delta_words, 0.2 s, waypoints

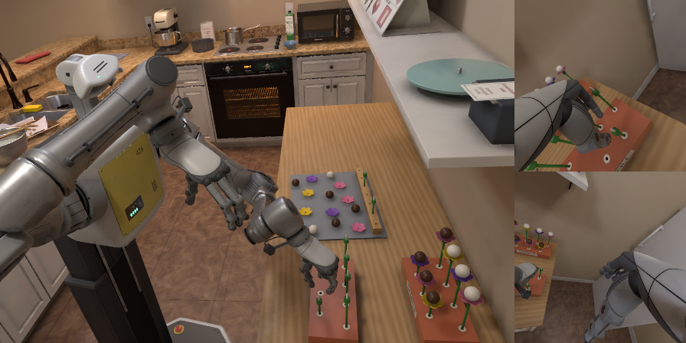R -124 429 576, 0 100 0, 81 0 -59, 104, tips 9 -10 133, 25 112 135, 7 113 135, -11 113 131. L 82 821 704, 0 100 1, -87 -1 49, 19, tips 14 -25 134, 16 -73 135, 7 -47 72, -11 -45 64. Base. Camera 1776, -6 53 85, 99 11 0

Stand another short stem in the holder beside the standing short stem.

R right 0t500500500i500500500 L right 10 up 37 away 17 tipaway 0 open 11t499508500i499492501m499500506r500501506 B500500500
